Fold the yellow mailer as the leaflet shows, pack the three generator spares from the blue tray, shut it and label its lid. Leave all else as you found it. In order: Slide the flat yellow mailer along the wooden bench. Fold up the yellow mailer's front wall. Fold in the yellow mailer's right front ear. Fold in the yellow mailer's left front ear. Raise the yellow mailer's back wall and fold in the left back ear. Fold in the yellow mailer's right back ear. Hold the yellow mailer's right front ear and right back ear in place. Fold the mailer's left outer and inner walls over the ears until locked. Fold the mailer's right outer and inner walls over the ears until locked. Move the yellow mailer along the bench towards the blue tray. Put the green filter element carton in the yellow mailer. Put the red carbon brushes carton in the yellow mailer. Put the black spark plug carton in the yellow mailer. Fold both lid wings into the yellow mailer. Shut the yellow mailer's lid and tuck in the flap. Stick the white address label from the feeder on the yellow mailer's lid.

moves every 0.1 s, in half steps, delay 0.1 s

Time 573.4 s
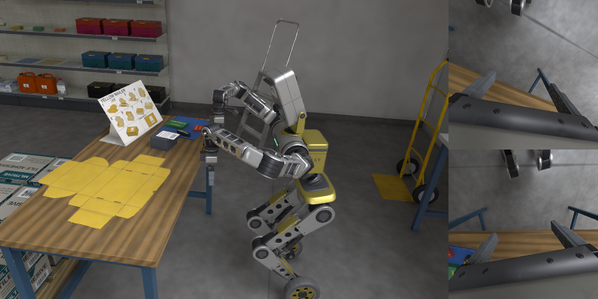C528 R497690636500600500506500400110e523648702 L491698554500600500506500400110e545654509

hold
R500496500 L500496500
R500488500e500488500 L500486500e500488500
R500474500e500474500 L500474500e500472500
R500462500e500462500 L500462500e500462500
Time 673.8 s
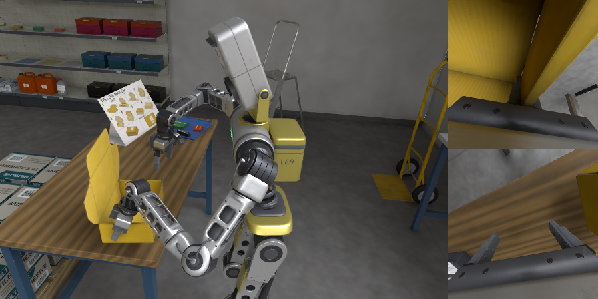C528 R436688561487599504472500404103e481628624 L414701458456590498506500400009e488678419

B500500584
B500500586
B500500587
B500500588
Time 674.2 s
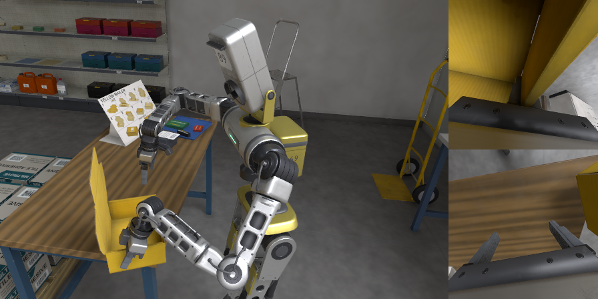C528 R427688538487599501493500400103e454628606 L428701433458590488528500404009e511678409

B500500588
B500500588
B500500587
B500500587
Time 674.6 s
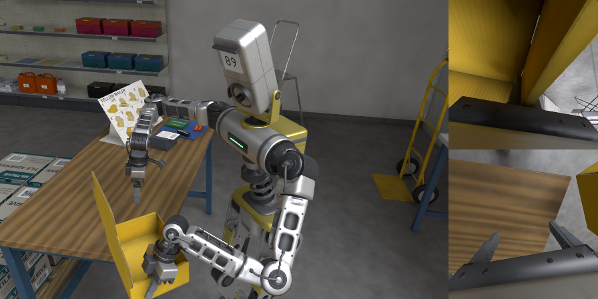C528 R423688504487599497523500403103e431628581 L454701404463590477554500416009e537678406

B500500586
B500500584
B500500582
B500500580
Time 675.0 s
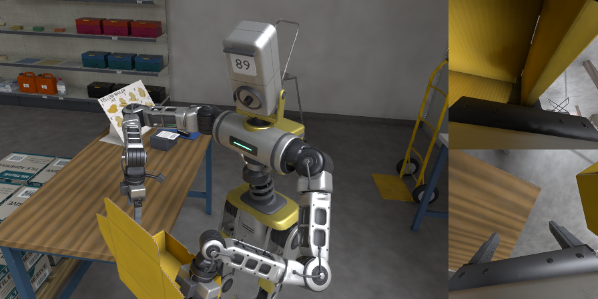C528 R427688475488599494546500411103e416628552 L483701387470590468574500432009e563678409

B500500577
B500500574
B500500571
B500500568
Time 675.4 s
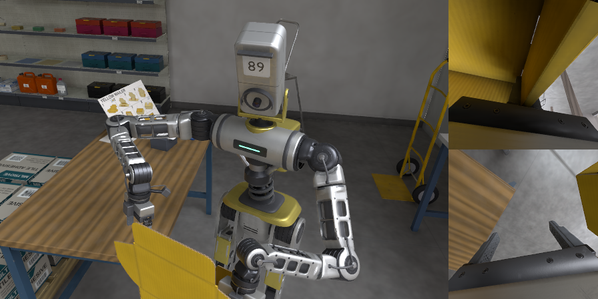C528 R437688451490599491565500424103e409628523 L512701377478590462587500451009e585678417

B500500565
B500500561
B500500556
B500500551
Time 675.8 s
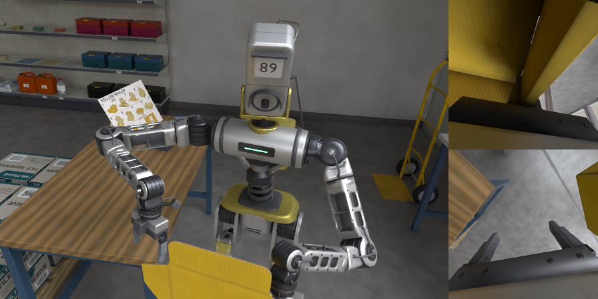C528 R450688433492599490578500438103e409628498 L537701375486590459595500468009e602678428

R499500502 L497498501 B500500546
B500500542
B500500537
B500500532
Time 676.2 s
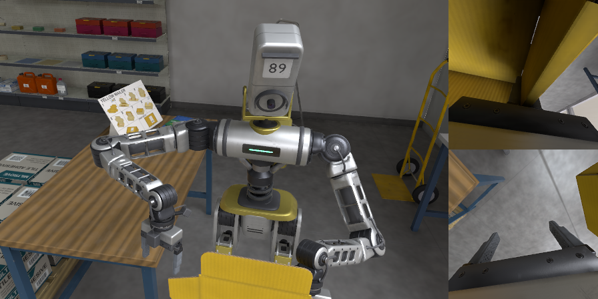C528 R460688422493599488586500449103e411628480 L554700376491590457598500481009e612678438

B500500526
R499500502 B500500521
B500500515
L497500501 B500500510
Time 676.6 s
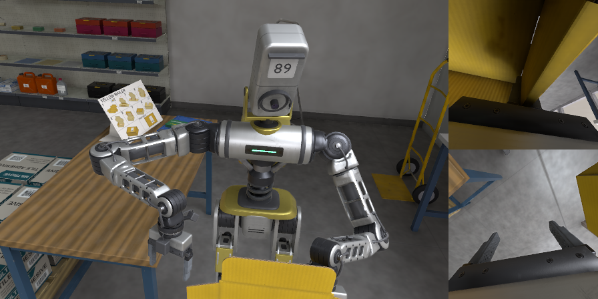C528 R467688417494599488589500455103e414628470 L564700377495590457599500488009e617678444

hold
B497500499
B491500493
B483500488
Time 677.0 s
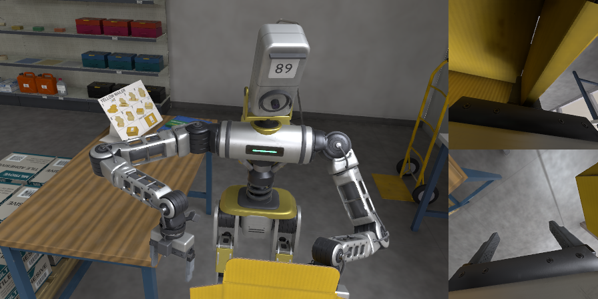C528 R467688417494599488590500456103e414628468 L565701378495590457599500489009e618678446

B476500483
B469501479
R499498502 B463501475
L499498502 B456501470
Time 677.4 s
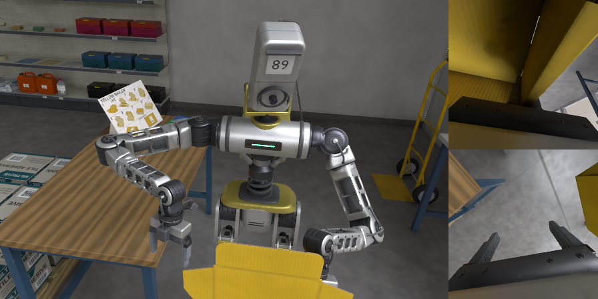C528 R464688429494599488588500452103e414628483 L560701386493590457599500485009e616678451

B451501466
B446502462
R501500503 L500498500 B441503459
L500498500499502502500 B437503456
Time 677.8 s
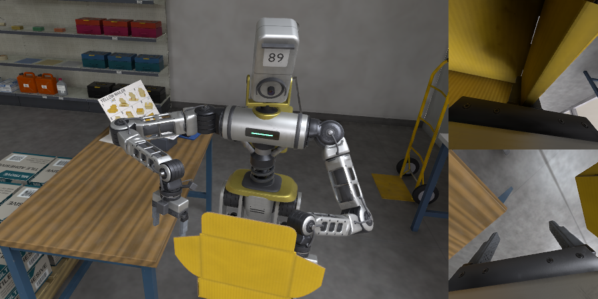C528 R460688461492599489582500442103e415628516 L550701408489590458596500474009e613678464

B433503453
B430503451
L500500500 B428503450
B427503449
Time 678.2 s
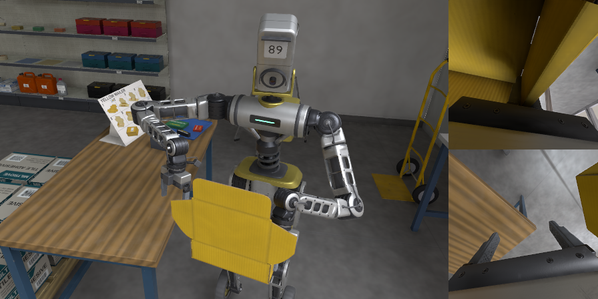C528 R459688502491599490573500431103e422628561 L540700436482590460592500460009e612678482

B427504449
B427504449
B427503449
B428503450
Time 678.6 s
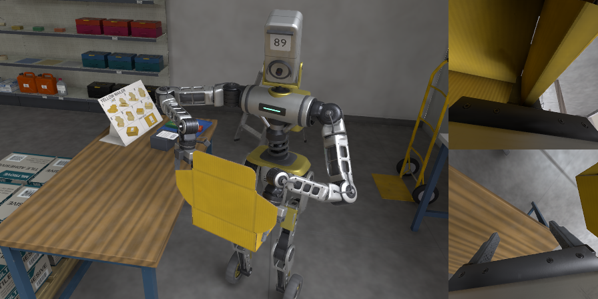C528 R465688544489599492562500421103e437628608 L535701467476590463584500446009e613678502

B431503451
B434503453
B437503456
B441502459
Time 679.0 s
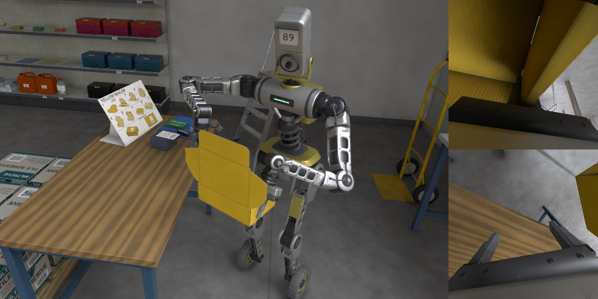C528 R476688583488599493550500413103e458628651 L534701496471590467576500435009e616678520

B446502463
B452502466
B458501470
B464501474
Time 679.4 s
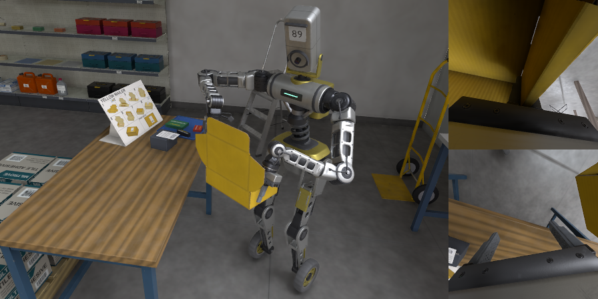C528 R488688612488599494540500408103e479628682 L537700519468590470568500427009e621678534

L500500500 B470500479
R499500497 B476500484
L501500498 B483500489
B491500494
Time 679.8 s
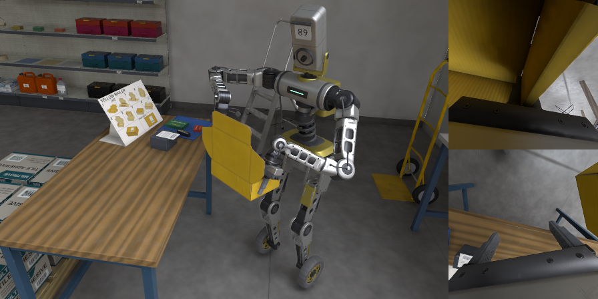C528 R496688625487599495535500406103e492628699 L539700530466590472564500423009e625678542

hold
hold
hold
hold
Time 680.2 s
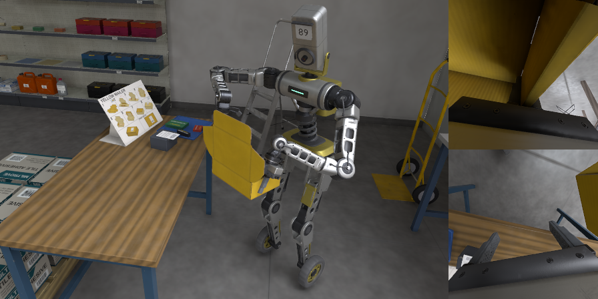C528 R497688627487599495534500406103e495628702 L540701532466590472563500423009e625678543

R500500500
L500500500
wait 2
B502500498
B508500490
B517500477
